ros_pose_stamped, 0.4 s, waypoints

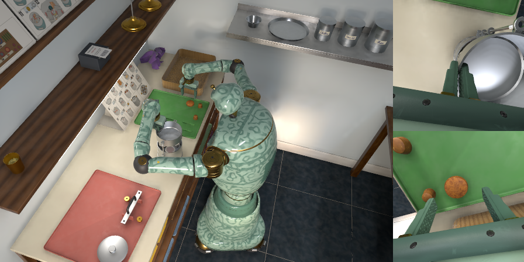R 522 -335 93, 0 0 -100, 99 11 0, 76. L 490 90 204, 2 -23 -97, -99 -12 1, 5. Base. Camera -205 1076 1556, 28 -60 -75, -89 -46 4
right_pose: {position: {x: 0.5225, y: -0.3353, z: 0.0935}, orientation: {x: -0.667, y: -0.745, z: 0.000, w: 0.002}}
right_gripper: {position: 0.0765}
left_pose: {position: {x: 0.4901, y: 0.0899, z: 0.2043}, orientation: {x: 0.744, y: -0.659, z: 0.084, w: 0.079}}
left_gripper: {position: 0.0049}
base: {forward: 0.0000, left: 0.0000, turn_left: 0.000}

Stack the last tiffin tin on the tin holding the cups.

right_pose: {position: {x: 0.5223, y: -0.3353, z: 0.0939}, orientation: {x: -0.668, y: -0.744, z: 0.000, w: 0.003}}
left_pose: {position: {x: 0.4899, y: 0.0900, z: 0.1964}, orientation: {x: 0.741, y: -0.661, z: 0.086, w: 0.080}}
left_gripper: {position: 0.0000}
base: {forward: 0.0000, left: 0.0000, turn_left: -0.001}
